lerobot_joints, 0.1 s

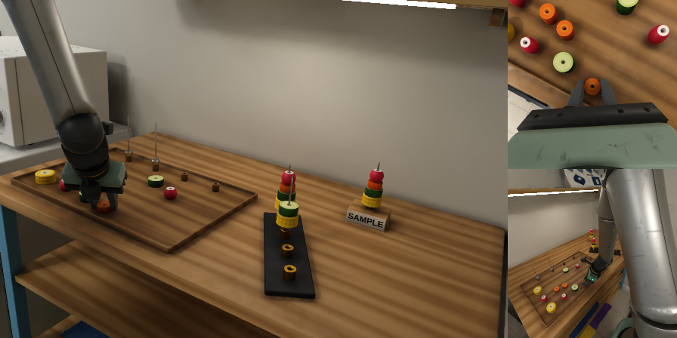R joints 19 26 -17 139 88 34 33, 408 -130 25, 43 26 -87, 51 -86 0, 30. Torso joints 534. Base. Camera -179 -795 454, 82 44 -36, 49 -86 8
{"j1.pos": 18.8, "j2.pos": 25.8, "j3.pos": -17.3, "j4.pos": 139.0, "j5.pos": 87.6, "j6.pos": 34.3, "j7.pos": 33.4, "grip.pos": 27, "t1.pos": 533.8, "forward.pos": 0.0, "left.pos": 0.0, "turn_left.pos": 0.0}

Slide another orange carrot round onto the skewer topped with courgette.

{"j1.pos": 18.7, "j2.pos": 25.2, "j3.pos": -17.4, "j4.pos": 139.0, "j5.pos": 86.6, "j6.pos": 34.3, "j7.pos": 34.5, "grip.pos": 0, "t1.pos": 533.7, "forward.pos": 0.0, "left.pos": -0.2, "turn_left.pos": 0.0}
